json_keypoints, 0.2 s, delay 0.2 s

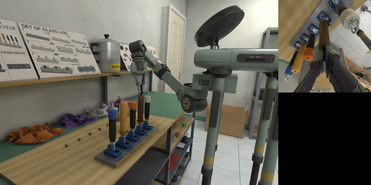R 455 226 268, -30 30 -91, -73 -68 2, 3. Base. Camera 51 986 427, 47 -86 -19, -87 -48 3
{"arm": {"points": [491.0, 191.0, 376.7, 463.6, 234.3, 267.6, 446.7, 218.6, 268.1]}, "base": [0.0, 0.0, 0.000]}

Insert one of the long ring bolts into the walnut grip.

{"arm": {"points": [483.3, 207.9, 382.7, 464.4, 242.0, 267.6, 443.2, 210.3, 268.0]}, "base": [0.1, -0.1, 0.000]}
